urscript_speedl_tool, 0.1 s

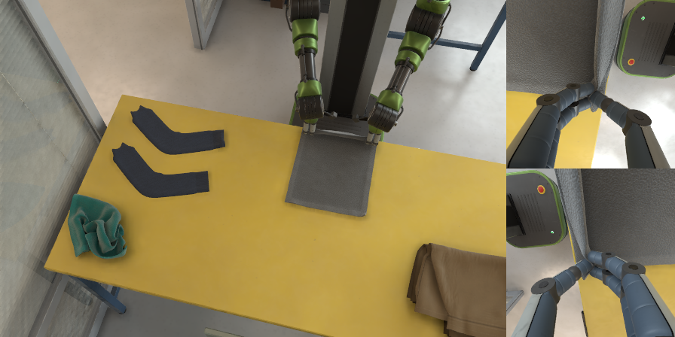R 157 1484 958, 0 100 -1, -24 -1 -97, 0, tips 0 -7 145, 12 5 146, -12 5 146. L 373 1484 910, -1 100 -3, 23 3 97, 0, tips 0 8 144, 12 -4 146, -12 -5 146. Base. Camera 2328, -3 88 47, 100 3 0

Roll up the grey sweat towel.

speedl(in_tool([-0.001, 0.024, 0.032, 0.13, -0.01, 0.00]), a=5) # right
rq_move(255) # right
set_thumb([0.000, 0.000, 0.000]) # right
set_index([0.000, 0.000, 0.000]) # right
set_middle([0.000, 0.000, 0.000]) # right
speedl(in_tool([0.002, -0.021, 0.029, -0.15, 0.01, 0.01]), a=5) # left
rq_move(255) # left
set_thumb([0.000, 0.000, 0.000]) # left
set_index([0.000, 0.000, 0.000]) # left
set_middle([0.000, 0.000, 0.000]) # left
set_base([0.000, 0.000, 0.00])
